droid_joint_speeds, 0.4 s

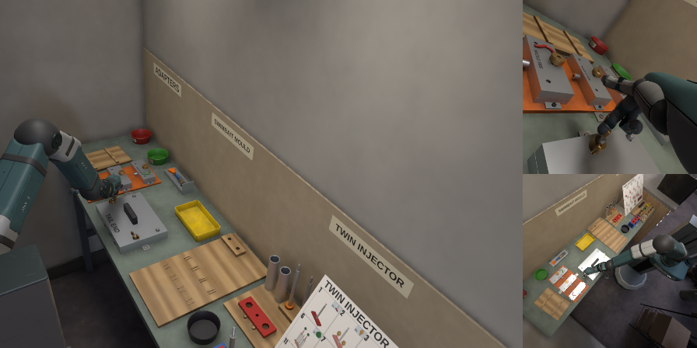R joints 44 51 101 -27 5, 547 -444 54, 25 -17 -95, 64 -71 30, 0, tips 53 87 90, 17 49 125, 6 44 75. Torso joints 628. Base. Camera -711 -75 1069, 63 -53 -57, -58 -81 12

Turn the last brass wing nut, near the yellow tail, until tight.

[0.01, 0.00, -0.01, 0.00, 0.00, 1.00, 0.005, 0.002, 0.002, 0.007, -0.008, -0.003, 0.000, 0.000, 0.000, 0.000, 0.000, 0.000, 0.000]
